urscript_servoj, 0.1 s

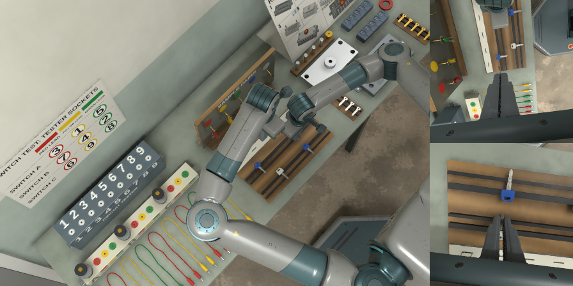R joints 66 26 -82 103 -112 92 77, 555 -76 27, 0 0 -100, 1 100 0, 6. L joints 100 27 -82 102 102 -100 -13, 568 88 322, 0 0 -100, -100 0 0, 1. Torso joints 748. Base. Camera 185 508 1813, 30 -19 -94, -71 -70 -8
servoj([1.1585, 0.4470, -1.4349, 1.8062, -1.9497, 1.6092, 1.3395]) # right
rq_move(243) # right
servoj([1.7506, 0.4643, -1.4348, 1.7880, 1.7753, -1.7485, -0.2226]) # left
rq_move(253) # left
set_torso([0.748])
set_base([0.000, 0.000, 0.0000])

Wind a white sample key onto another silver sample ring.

servoj([1.1693, 0.4487, -1.4287, 1.8151, -1.9365, 1.6219, 1.3448]) # right
rq_move(255) # right
servoj([1.7508, 0.4554, -1.4352, 1.7823, 1.7749, -1.7479, -0.2193]) # left
rq_move(255) # left
set_base([0.000, 0.000, 0.0003])
